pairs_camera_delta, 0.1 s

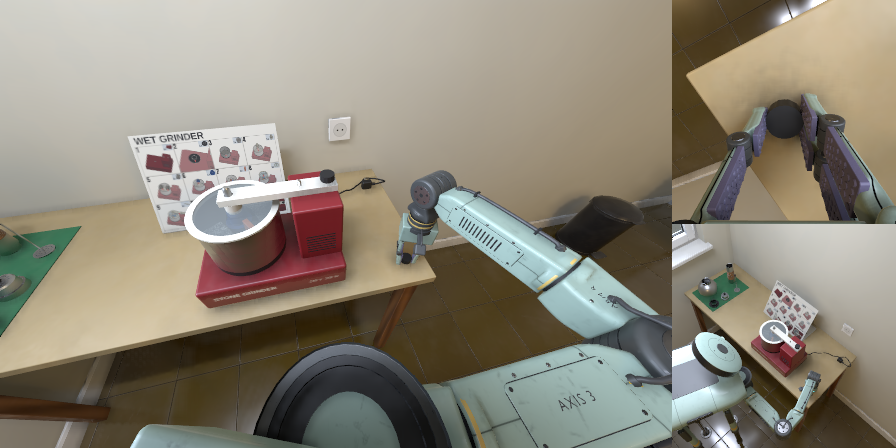R 207 95 656, 0 68 73, -98 -15 14, 30. Base. Head 8 47. Camera 1347, 0 -68 -73

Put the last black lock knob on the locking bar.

position x=-1 y=-4 z=-4 rotation rx=+0.0 ry=-0.2 rz=-0.2 grip=-11 | base forward=+0 left=+0 turn_left=+0.0 | head pan=+0.1 tilt=+0.0
